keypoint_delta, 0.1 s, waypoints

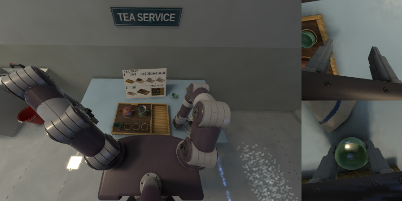R 228 881 300, 0 100 1, -4 1 -100, 52. L -436 707 279, 1 100 0, -95 1 32, 68. Base. Head 0 57. Camera 904, 0 84 54, 100 0 0

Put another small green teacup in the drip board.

R496457500498501489499501511 L501500500498500501498500499 B500499500 E500499
